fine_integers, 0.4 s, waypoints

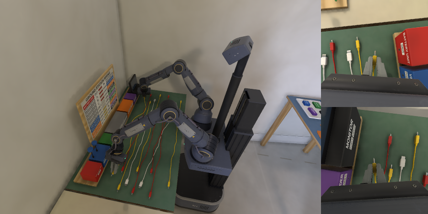R 579 -342 59, 10 -41 -91, -97 -23 0, 10. L 574 396 59, 9 41 -91, 98 -21 0, 10. Base. Camera 252 860 988, 11 -76 -65, -98 -18 4
57920,-34177,5903,22206,-17533,4960,976,57438,39563,5911,-22012,-17766,-4856,981,0,0,0

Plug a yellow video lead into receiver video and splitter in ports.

58120,-26288,6692,26185,-12487,5735,0,57790,35589,6685,-26096,-12716,-5720,0,8,-1,0
